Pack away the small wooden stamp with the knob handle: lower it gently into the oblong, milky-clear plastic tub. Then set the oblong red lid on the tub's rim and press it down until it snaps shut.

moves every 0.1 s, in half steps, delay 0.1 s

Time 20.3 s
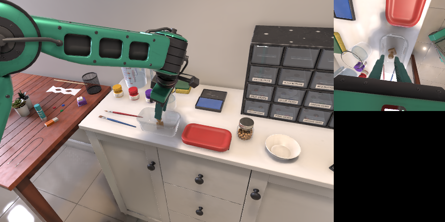C539 R485629413479594525460515410033e436523332

R589476454481500485540
R600496449480498483540
R603500447480498483540
R601504448480498483540
R595506453480498481540
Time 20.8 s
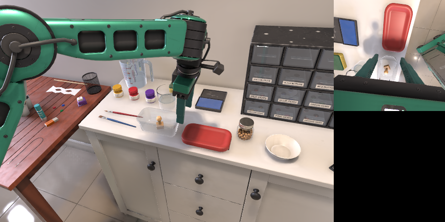C539 R510627400492599508462505408102e442529336

R577518462484500486523
R554532474491500491500
R531540482
R514538493
R505524497
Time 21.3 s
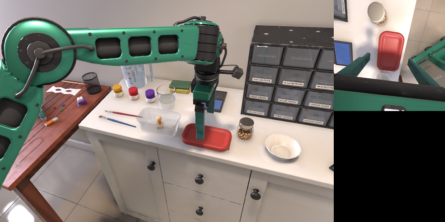C539 R523635394499600500463500407125e445535342

hold
hold
hold
R499520498500500500496
R499540498499498498493
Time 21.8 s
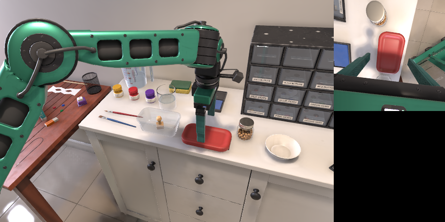C539 R523637394500600500463500407125e445536343

R502552499
R502544499500500500490
R501538497
R501530497500500500500
R501514497
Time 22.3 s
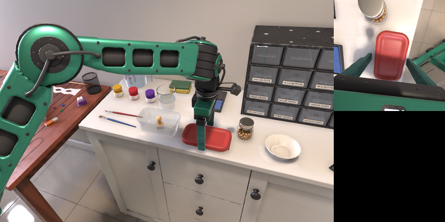C539 R523648394500600500463500407115e445540348

R502504499
hold
hold
R499498498500500500497
hold
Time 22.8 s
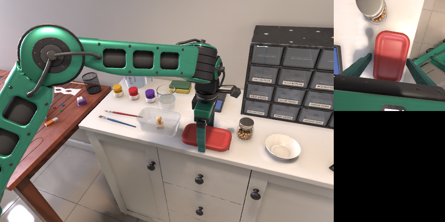C539 R523649394500600500463500407115e445540348

hold
R502498499500500500497
hold
R501500497500500500497
hold
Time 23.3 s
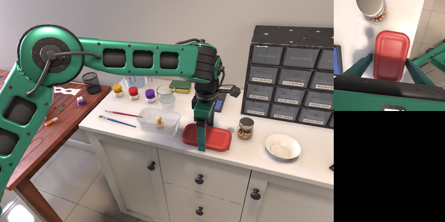C539 R523649394500600500463500407106e445540348

R501498497500500500497
hold
R502498499500500500497
hold
R499500498500500500497
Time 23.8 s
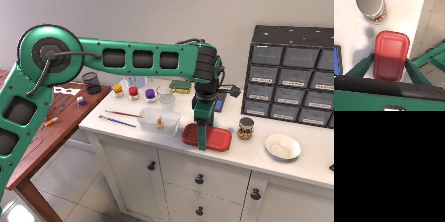C539 R523649394500600499463500407100e445540348

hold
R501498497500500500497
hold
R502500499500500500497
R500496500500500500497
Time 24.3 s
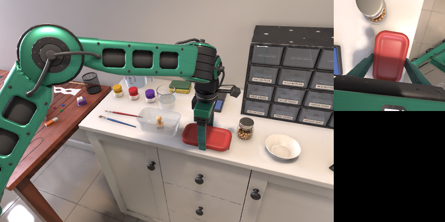C539 R523649394500600499463499407097e445540348

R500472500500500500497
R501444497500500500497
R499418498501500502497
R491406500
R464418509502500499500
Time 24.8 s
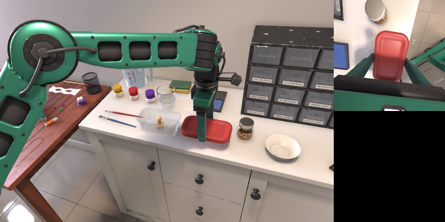C539 R522634394500600499463500407098e444535342

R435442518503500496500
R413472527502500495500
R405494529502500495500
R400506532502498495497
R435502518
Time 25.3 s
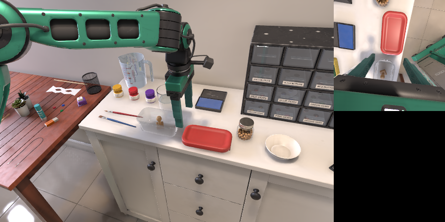C539 R500627401504600502464504407094e422523344

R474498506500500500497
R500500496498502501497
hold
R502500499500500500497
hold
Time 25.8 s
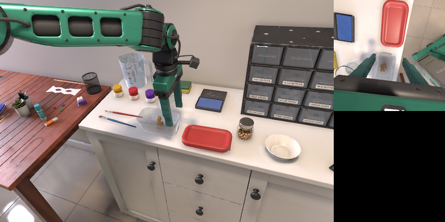C539 R497627402505600502463503407086e419522344

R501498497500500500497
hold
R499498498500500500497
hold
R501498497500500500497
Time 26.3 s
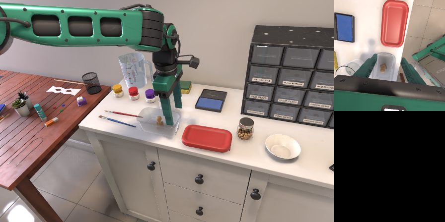C539 R497627402505600502463503407080e419522344

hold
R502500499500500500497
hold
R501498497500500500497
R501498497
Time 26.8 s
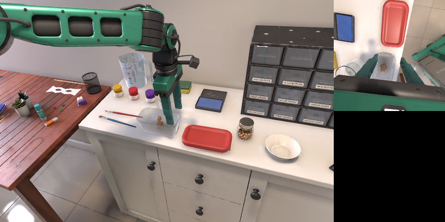C539 R497627402505600501463503407071e419522344

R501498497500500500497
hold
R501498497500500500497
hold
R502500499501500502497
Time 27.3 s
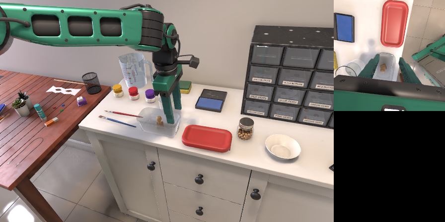C539 R497627402505600501463503407065e419522344

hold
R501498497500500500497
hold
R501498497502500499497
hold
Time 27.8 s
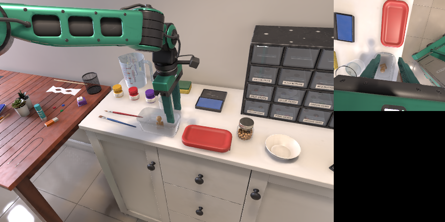C539 R497627402505600502463503407056e419522344

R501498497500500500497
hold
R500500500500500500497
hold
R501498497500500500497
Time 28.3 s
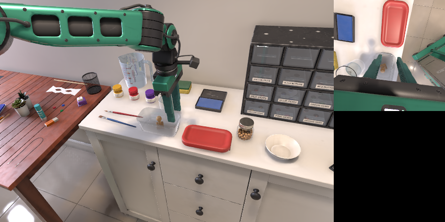C539 R497627402505600502463504407050e419522344

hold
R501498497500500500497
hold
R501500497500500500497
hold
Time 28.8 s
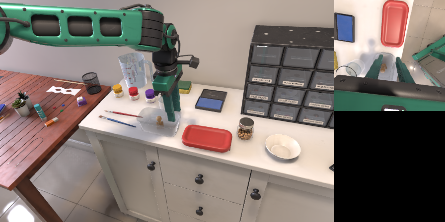C539 R497627402505600502463503407041e419522344

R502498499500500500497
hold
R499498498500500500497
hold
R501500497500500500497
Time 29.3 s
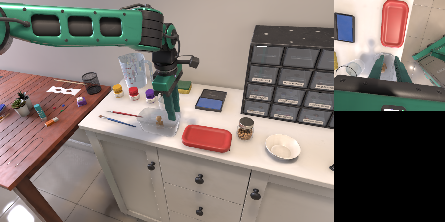C539 R497627402505600501463503407035e419522344

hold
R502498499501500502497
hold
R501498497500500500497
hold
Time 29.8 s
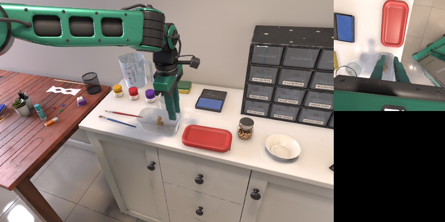C539 R497627402505600502463503407026e419522344

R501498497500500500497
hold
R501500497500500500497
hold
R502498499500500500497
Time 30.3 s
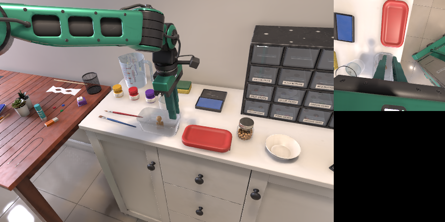C539 R497627402505600501463503407020e419522344

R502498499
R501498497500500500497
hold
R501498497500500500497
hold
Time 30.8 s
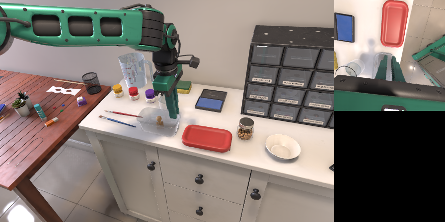C539 R497627402505600501463503407011e419522344

R502500499500500500497
hold
R505500496500500500540
R523506489501498502540
R548514481501498502540
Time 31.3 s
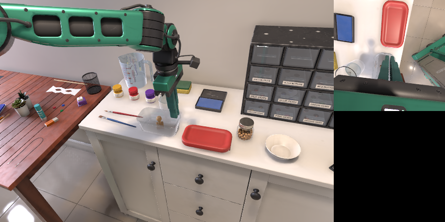C539 R499628402505600501464503407020e420523344

R574522473500498504540
R581522469498496505540
R582524467498496505540
R565520474499496503540
R556516477501498502540
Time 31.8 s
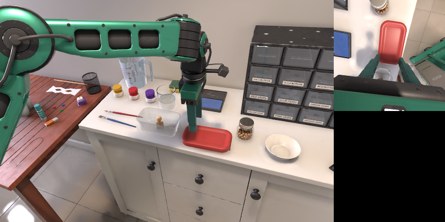C539 R518634394501600500467500406086e439533344

R541510484501498502540
R524504490
R509502496
hold
hold
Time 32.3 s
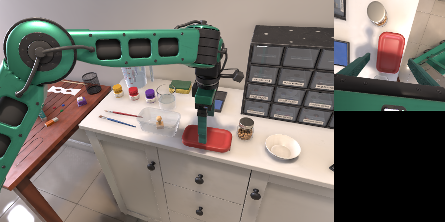C539 R523635392500600500467500405126e445536343

hold
hold
R502520499500500500496
R502542499500500500492
R500552500
R500546500500500500490
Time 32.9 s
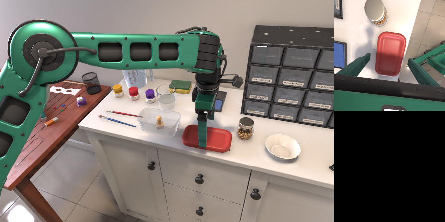C539 R524642393500600500467500405117e445538346

R501540497
R501530497
R500514500
hold
R501498497
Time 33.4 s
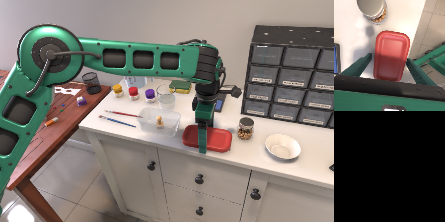C539 R524649393500600500467500405116e445540348

hold
R501498497500500500497
R501498497500500500497
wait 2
R500500500500500500497
hold
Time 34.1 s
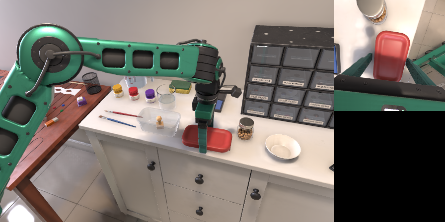C539 R524649393500600500467500405110e445540348

R501498497500500500497
hold
R501498497500500500497
hold
R500500500501500502497
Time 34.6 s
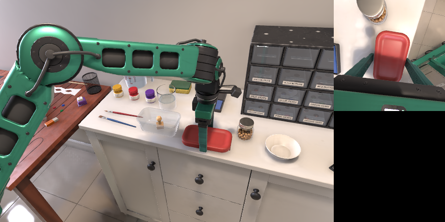C539 R524649393500600500467500405104e445540348

hold
R501500497500500500497
hold
R501498497500500500497
hold
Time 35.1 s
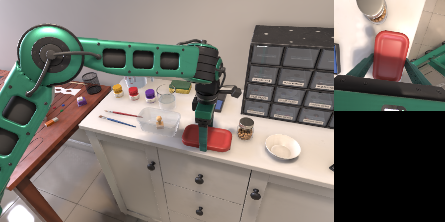C539 R524649392500600500467500405098e445540348

R502494499500500500497
R502472499500500500497
R499444498500500500497
R499418498500500500497
R492404502500500500497
R467416510502500499497
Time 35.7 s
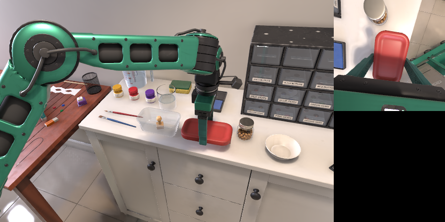C539 R523636393500600499467500405097e444535343

R433440522503500496497
R412472530503502496497
R404494532503502496497
R400504532503502496497
R398504532502502495497
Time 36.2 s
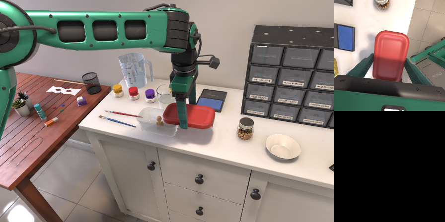C539 R503627400503600502467503406097e422524344

R402504532502504495497
R406504531500502496497
R417504525501502497497
R429502524501502497497
R448502517501502497497
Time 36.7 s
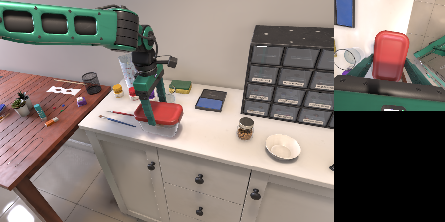C539 R479628408507600503464506407097e403517343

R457500512501500497497
R478500504502500499497
R494500501500500500497
R501498497500500500497
R501498497500500500497
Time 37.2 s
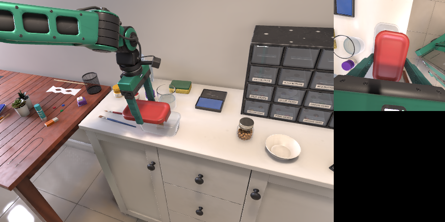C539 R471629411509600504464507407097e399516342

R504498498500500500497
R518506505504500494497
R533512508505500488497
R533518508504500489500
R527520505502500495500
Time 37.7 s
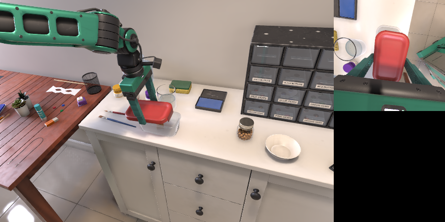C539 R476630412514599506465511407097e399517345

R519518502
R513512500
R510506497
R511500495
R511500495501500502500
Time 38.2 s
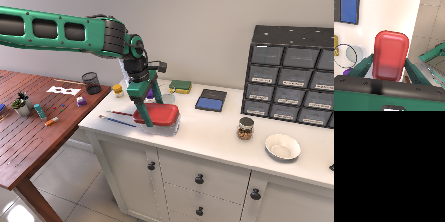C539 R480634412515599507465512407097e401519347

R507500496502500504500
R505504497504500509497
R505508497506500513497
R505508497507500514497
R503504501505500511500
